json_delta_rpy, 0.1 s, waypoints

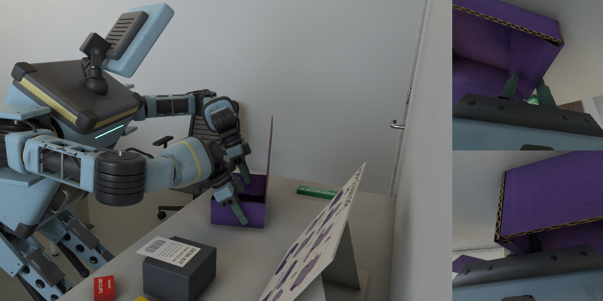R 608 -61 26, 53 5 -85, -9 100 0, 9. L 584 151 65, 43 -4 -90, -10 99 -9, 36. Base. Camera 733 -1002 510, -18 94 -29, 98 20 4

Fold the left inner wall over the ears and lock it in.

{"right": {"position": {"x": 1.0, "y": 2.2, "z": -4.1}, "rotation": {"roll": 1.0, "pitch": -1.1, "yaw": 0.8}, "grip": 0.08}, "left": {"position": {"x": 11.0, "y": 5.6, "z": -29.2}, "rotation": {"roll": 10.4, "pitch": -6.6, "yaw": -0.2}, "grip": 0.28}, "base": {"forward": 0.2, "left": 0.1, "turn_left": 0.0}}
